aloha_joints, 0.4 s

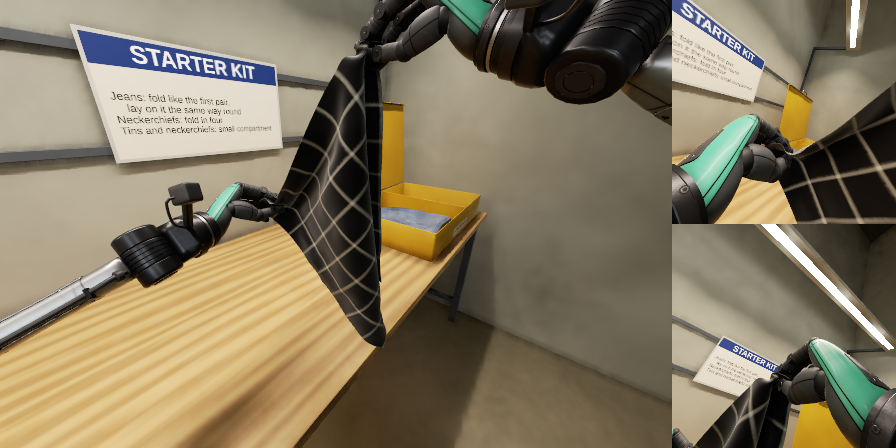R joints 106 53 -59 111 53 -26 55, 532 -42 1393, 64 69 -36, 33 17 93, 0, tips 14 45 123, 22 54 126, 4 53 124, -13 48 121, -27 50 109. L joints 64 58 -48 115 19 -28 109, 617 112 1156, 53 -79 -32, -80 -33 -50, 0, tips 15 -45 122, 22 -56 125, 4 -53 124, -13 -50 121, -28 -51 109. Torso joints 224. Base. Head 0 14. Camera 163 0 1311, 92 0 -39, 0 -100 0
[1.113, 1.007, -0.830, 2.012, 0.332, -0.484, 1.896, 0.00, 0.015, -0.045, 0.122, 0.022, -0.056, 0.125, 0.004, -0.053, 0.124, -0.013, -0.050, 0.121, -0.028, -0.051, 0.109, 1.847, 0.927, -1.024, 1.944, 0.925, -0.460, 0.957, 0.00, 0.014, 0.045, 0.123, 0.022, 0.054, 0.126, 0.004, 0.053, 0.124, -0.013, 0.048, 0.121, -0.027, 0.050, 0.109, 0.224, 0.000, 0.000, 0.000, 0.000, 0.247]

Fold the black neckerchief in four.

[1.291, 1.092, -0.961, 1.936, 0.509, -0.371, 1.667, 0.00, 0.018, -0.058, 0.116, 0.020, -0.044, 0.121, 0.004, -0.050, 0.123, -0.013, -0.050, 0.121, -0.028, -0.052, 0.109, 1.823, 0.948, -0.975, 2.108, 0.754, -0.720, 1.135, 0.00, 0.018, 0.061, 0.115, 0.020, 0.042, 0.120, 0.004, 0.049, 0.123, -0.013, 0.048, 0.121, -0.027, 0.050, 0.109, 0.224, 0.000, 0.000, 0.000, 0.000, 0.248]
